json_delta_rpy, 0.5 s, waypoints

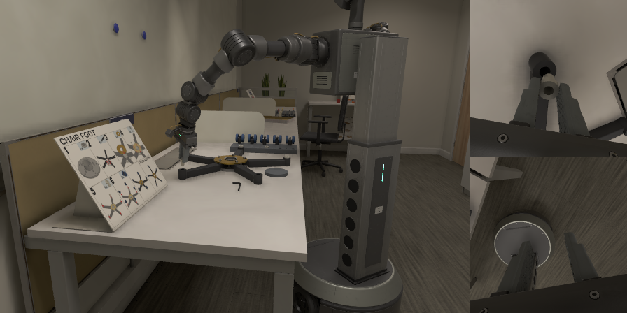R 451 -279 334, 1 0 -100, 10 -100 0, 38. L 174 784 94, 30 4 -95, 94 14 30, 22. Base. Camera -1134 1202 429, 87 -44 -24, -45 -89 0

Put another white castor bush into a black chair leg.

{"right": {"position": {"x": -0.2, "y": -0.3, "z": 0.1}}, "left": {"position": {"x": 1.3, "y": 1.9, "z": -19.6}, "grip": 0.00}}
